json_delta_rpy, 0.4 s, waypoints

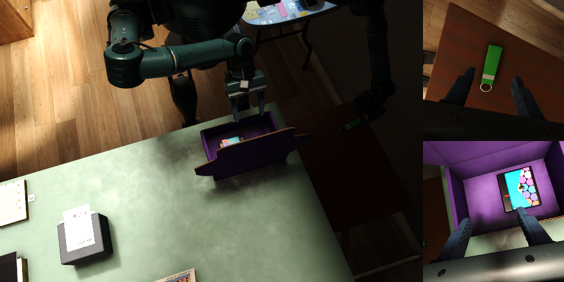R 411 32 419, 55 -1 -84, -2 -100 0, 68. L 394 538 75, 0 1 -100, 97 23 0, 56. Base. Camera 818 -150 1259, -39 6 -92, 27 96 -6

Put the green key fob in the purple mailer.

{"right": {"position": {"x": 0.5, "y": 0.3, "z": -0.3}}, "left": {"position": {"x": -2.9, "y": -8.0, "z": -64.3}, "rotation": {"roll": -0.2, "pitch": -0.4, "yaw": -0.1}}, "base": {"forward": 0.1, "left": 0.1, "turn_left": 0.0}}
